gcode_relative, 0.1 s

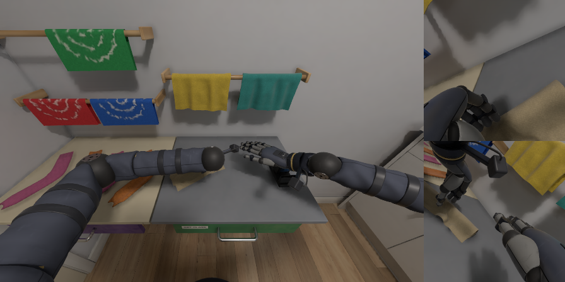R 508 -182 882, 28 25 -93, 69 62 37, 30, tips 55 104 75, 26 144 97, 4 154 102, -17 145 98, -40 123 86. L 544 52 843, 13 8 -99, -85 -50 -15, 36, tips 15 -22 124, 21 -72 125, 3 -74 125, -12 -73 121, -28 -75 109. Base. Head 0 39. Camera 136 0 1318, 78 0 -63, 0 -100 0

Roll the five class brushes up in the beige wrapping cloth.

T1 G91 G1 X0.0 Y0.0 Z0.0 A0.0 B0.0 C0.0 S30.0
T2 G91 G1 X0.0 Y-0.3 Z-3.2 A0.4 B-0.6 C-0.3 S35.8
T2 M100 (thumb) -0.1 1.2 0.2
